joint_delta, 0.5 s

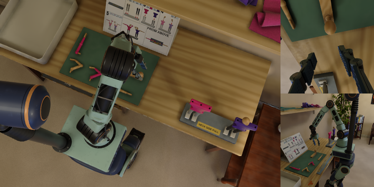R joints 20 27 31 126 -49 48 136, 400 -53 164, -3 -36 -93, 100 4 -4, 52. Torso joints 380. Base. Camera -48 -233 1481, 25 10 -96, 39 -92 0

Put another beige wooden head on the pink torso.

R399588453468435482648500 B500500500
